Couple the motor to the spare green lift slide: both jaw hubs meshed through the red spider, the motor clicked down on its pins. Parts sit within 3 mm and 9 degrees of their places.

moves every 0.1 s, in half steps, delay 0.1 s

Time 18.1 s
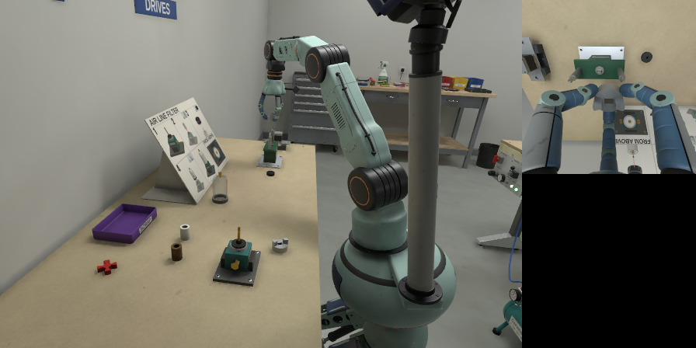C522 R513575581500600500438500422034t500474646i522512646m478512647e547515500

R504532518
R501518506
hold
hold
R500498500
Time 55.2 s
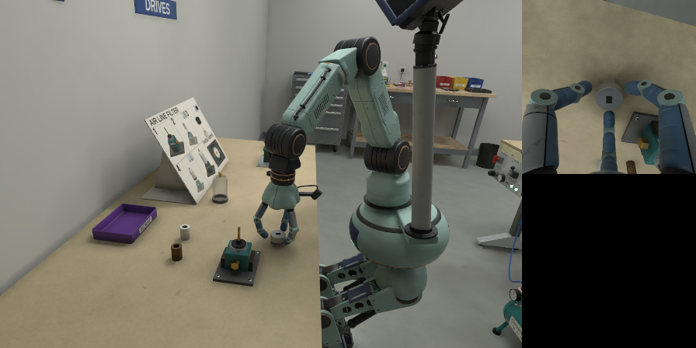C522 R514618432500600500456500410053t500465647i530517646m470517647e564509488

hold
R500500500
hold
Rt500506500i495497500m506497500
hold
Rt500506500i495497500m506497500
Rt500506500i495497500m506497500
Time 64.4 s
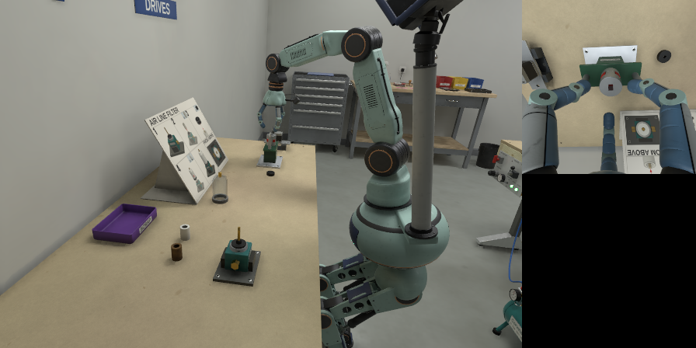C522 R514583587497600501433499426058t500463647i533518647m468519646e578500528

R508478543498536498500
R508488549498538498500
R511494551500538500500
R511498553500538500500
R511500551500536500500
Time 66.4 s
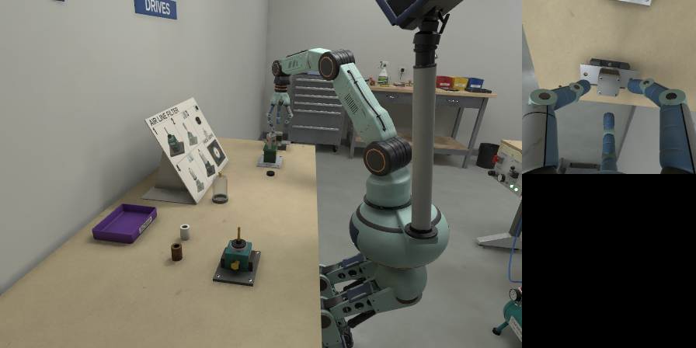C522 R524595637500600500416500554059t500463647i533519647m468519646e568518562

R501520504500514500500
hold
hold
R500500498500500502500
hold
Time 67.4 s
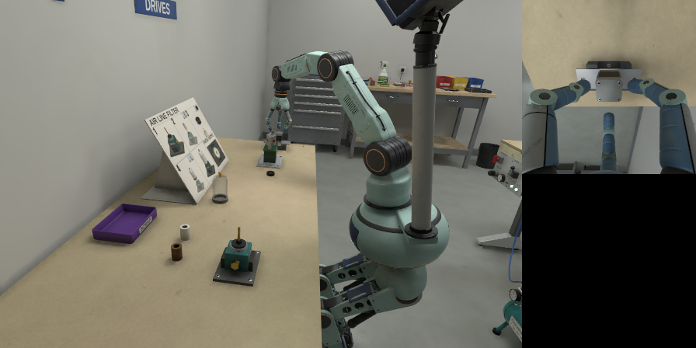C522 R524601637500600500422500562059t500463647i533519647m468519646e567520563

R500536500
R500534500
R500526500
R500514500
hold
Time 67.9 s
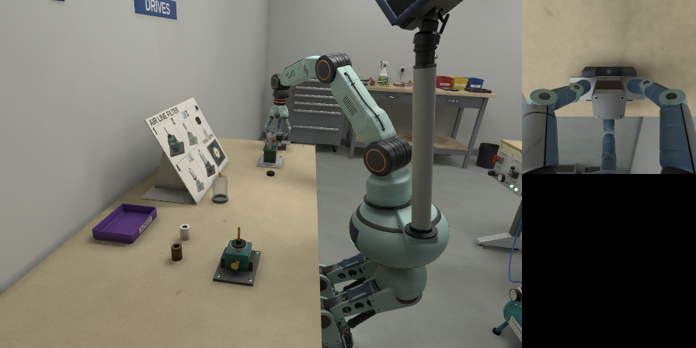C522 R524609637501600500422501563059t500463647i533519647m468519646e566521564

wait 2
Rt500506500i496498500m504498500
hold
Rt500506500i496498500m504498500
Rt500506500i496498500m504498500
Rt500501499i496498500m504498500
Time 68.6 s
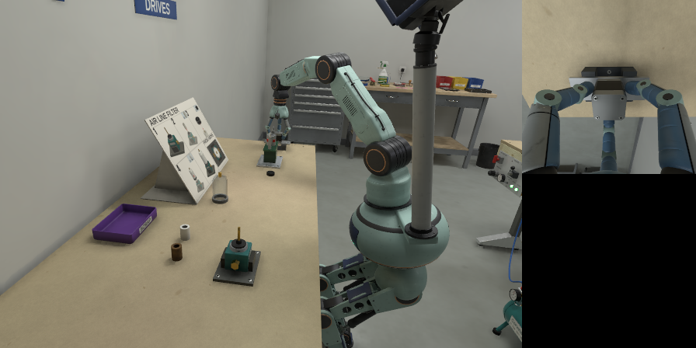C522 R524609637501600500422501563049t500468647i529517647m471516646e566522564

Rt500500499i500499500m504498500
Rm504498500
Rt500507498i492495497m507496498
Rt500521492i475486488m522487489
Rt500531485i463479477m534480477
Rt500534482i460477472m537478472
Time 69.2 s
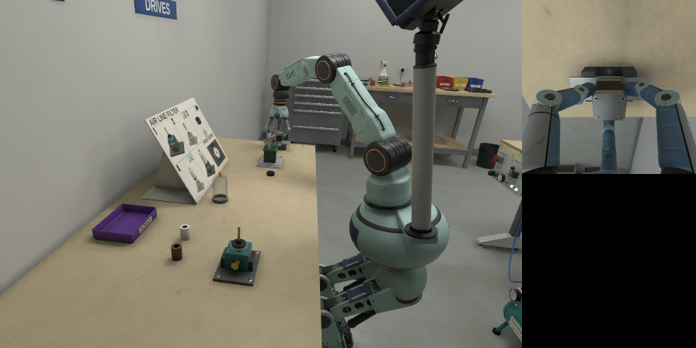C522 R524609637501600500422501563042t500471646i526516646m476514646e566522564

Ri462476473m537479474
Rt500532483m536480474
Ri463475473
hold
hold
hold
R500496500
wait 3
R500478498
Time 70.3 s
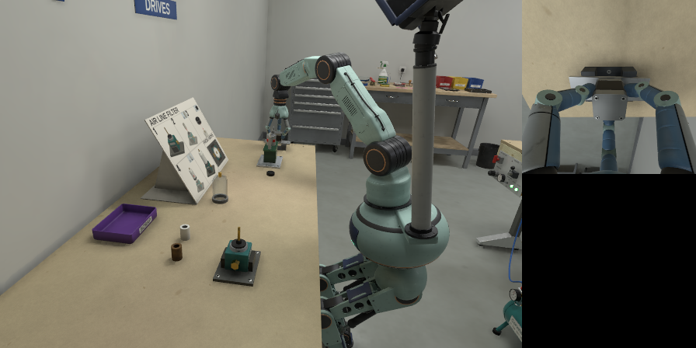C522 R524609637501600500422501563040t500472646i525516646m477513645e566522564

R500458498500498500500i463474473m537480474
R500444498500488500500
R499438496500478500500
R498440488500470500500
R498442482500464500500
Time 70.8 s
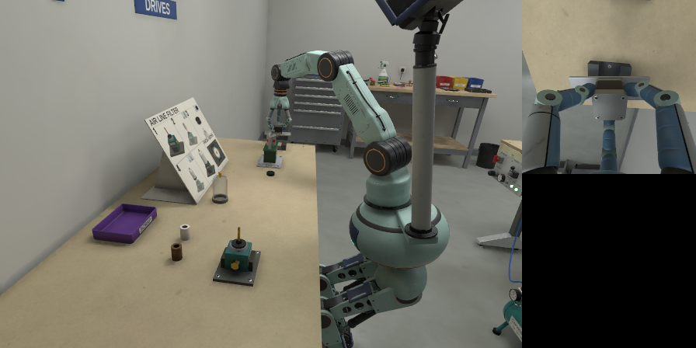C522 R524596636501600500415501553040t500472646i526516646m478513645e567519562

R495446476500464500500
R494448471500464500500
R493454465500462498500
R493456461500462498500
R491458459500464500500
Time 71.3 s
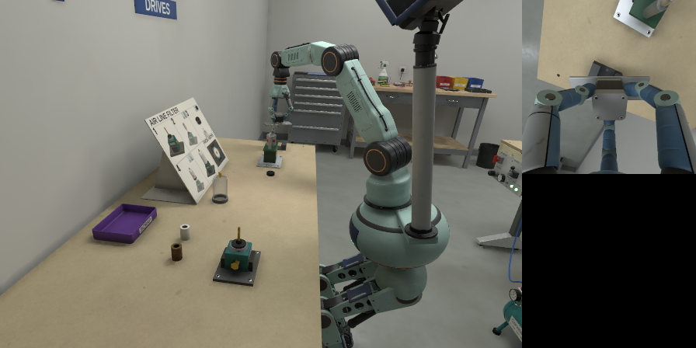C522 R522583628501600500402501520040t500472646i526516646m478513645e569514556

R492462457498464500500
R492464453498462498500
R490466451500462498500
R489470449500464500500i463474472m535480474
R491474449498464500500
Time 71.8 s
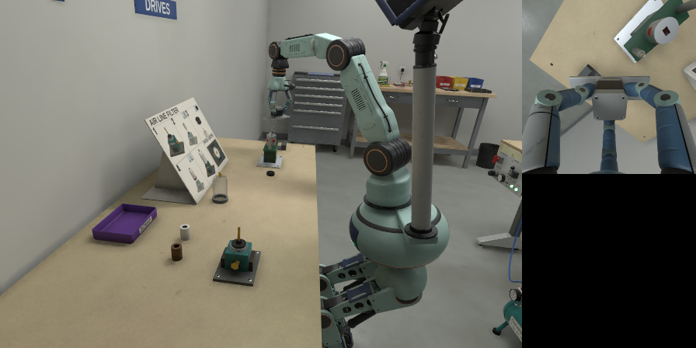C522 R520573616502600500401502485040t500472646i526515646m478513645e571508547

R491474447498462498500
R489476447498464500500
R489482447498464500500
R489484445498462500500
R488488443500462500500
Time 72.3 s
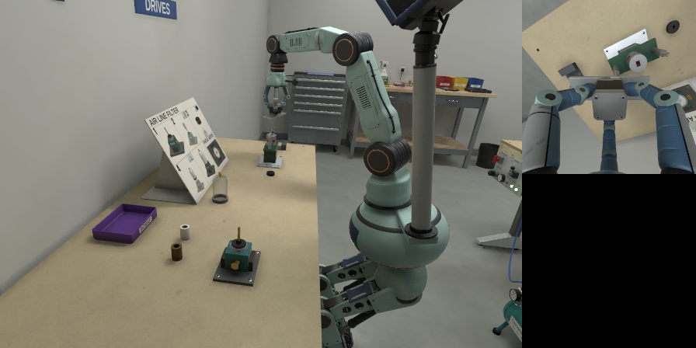C522 R517568601502600500413501452040t500471646i526515646m478513645e574504538

R489492445500464500500
R489502447498464498500
R492512451498464498500
R494528467498472500500
R496536482498480500500
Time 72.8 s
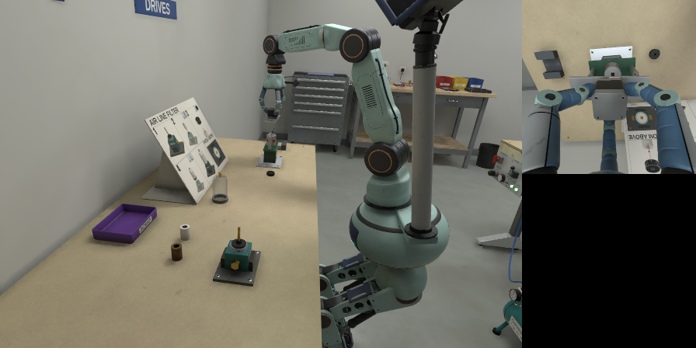C522 R514569587502600500434502425040t500471646i526515646m478513645e578500530

R499536494
R500526500500496500500
R500514500
hold
Ri463473472m534480475
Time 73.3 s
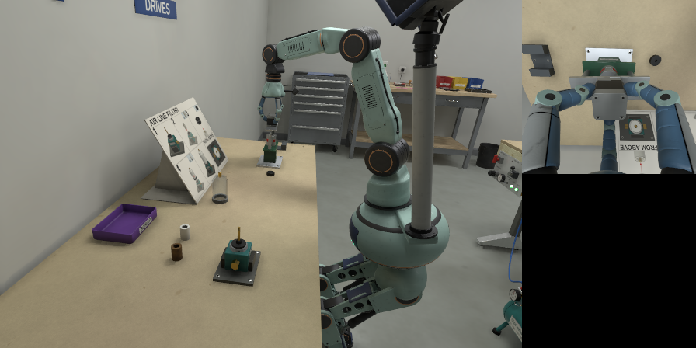C522 R513577586503600500440501420040t500471646i526515646m478513645e577500529

hold
R500500500500502500500
R500506502500504500500
R503512504500506500500
R502514502
R500512500
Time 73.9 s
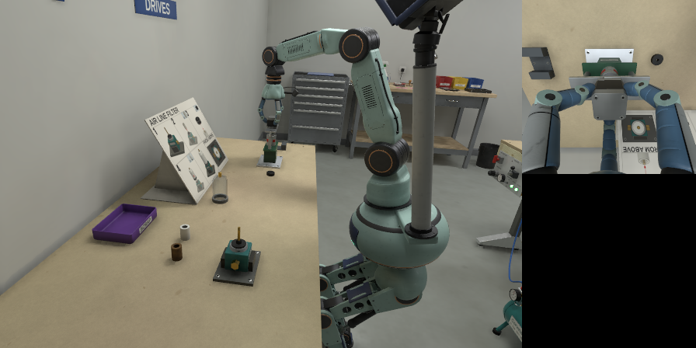C522 R514579586503600499437501422040t500471646i526515646m478513645e577501530

R500512500
R500514500
R500514500
R500512500i462474471m533480476
R500510500
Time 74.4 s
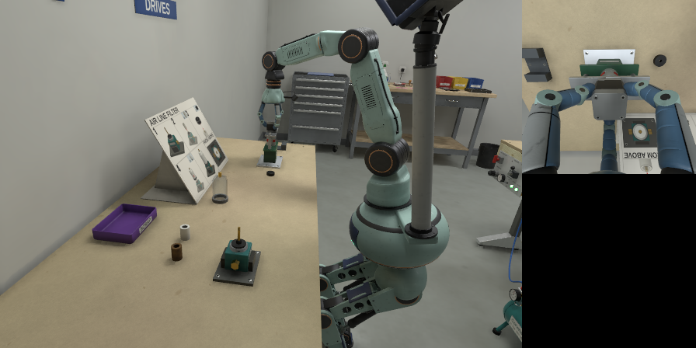C522 R513583586503600499437501422040t500471646i526515646m478513645e576501530

R500510502
R500510502
Rt501532483i463474473m533480477
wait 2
R500500502
R500492502t501532483i462474472
hold
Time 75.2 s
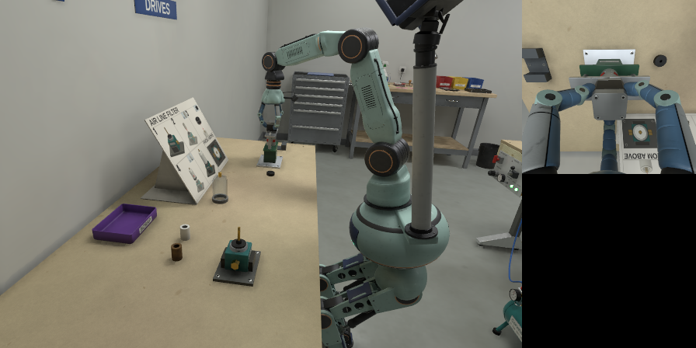C522 R513583586503600499437501422040t500472646i526515646m478513645e576501530

Rt501533483i461473471
R500492502500500500500
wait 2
R500498502t501525488i468479480m525484485
R500500502t500509497i488492495m509494496
Rt500499500i501500500m499500500
Rt500497500i502501500m498501500
Rt500495500i503502500m496502500
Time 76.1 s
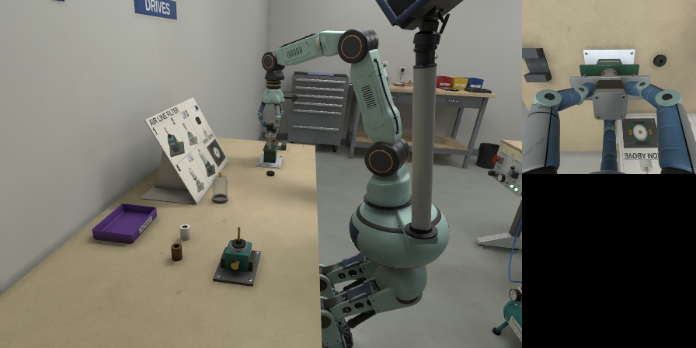C522 R513583586503600499437501422044t500470646i528517646m477515645e576501530

Rt500493500i505502500m491504500
Ri505502500m492504501
Rt500497501i502501500
Rm498501501
hold
R500502498
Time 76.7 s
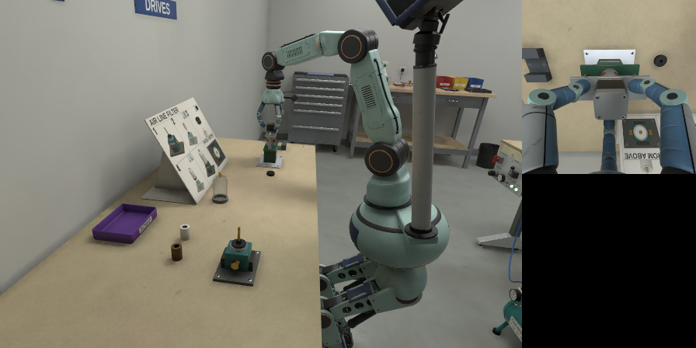C522 R514583586503600499437501422060t500462647i533519647m468519646e576501530

hold
R500502500
hold
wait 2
R500482500
R502464500
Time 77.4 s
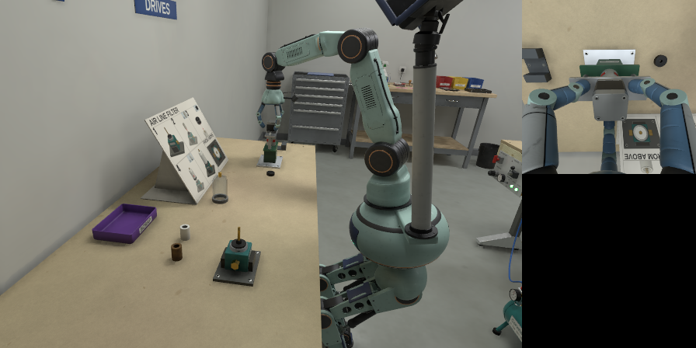C522 R514584586503600499437501422060t500462647i533519647m468519647e576501530

R502450500
R504442497
R520434495
R535434493
R550442493
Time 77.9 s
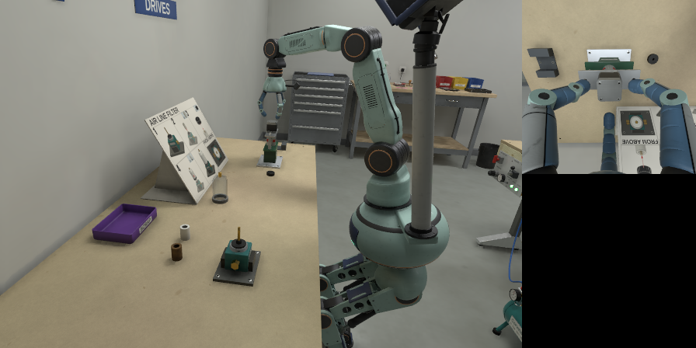C522 R515570586503600499437501422060t500462647i533519647m468519647e579500528

R556458493
R554470493
R547476492
R539480493
R531486494
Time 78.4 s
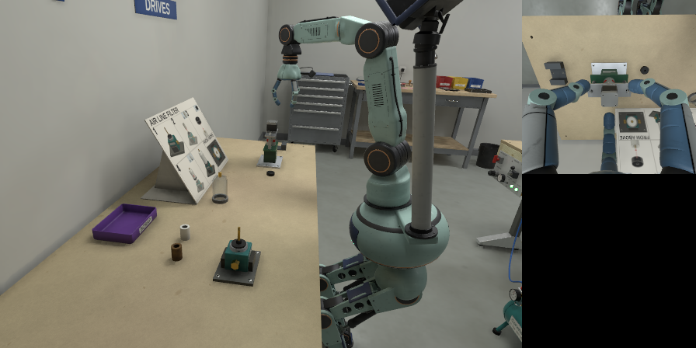C522 R529558584502600499437501422059t500462647i533519647m468519647e588496520

R518492498
hold
hold
hold
hold
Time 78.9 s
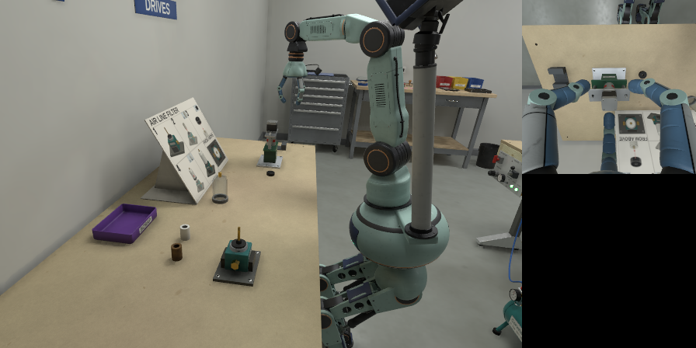C522 R533556583503600499437501422059t500462647i533519647m468519647e590495518

hold
hold
hold
hold
hold
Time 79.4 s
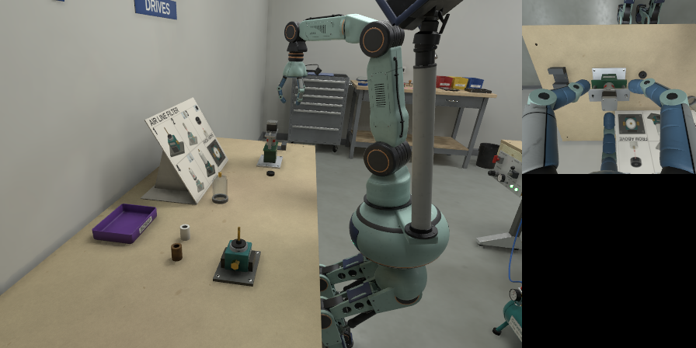C522 R533556583503600499437501422059t500462647i533519647m468519647e590495518

hold
hold
hold
hold
hold
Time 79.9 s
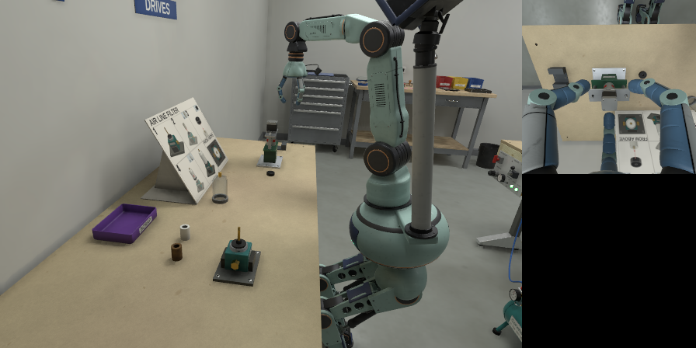C522 R533556583503600499437501422059t500462647i533519647m468519647e590495518

done
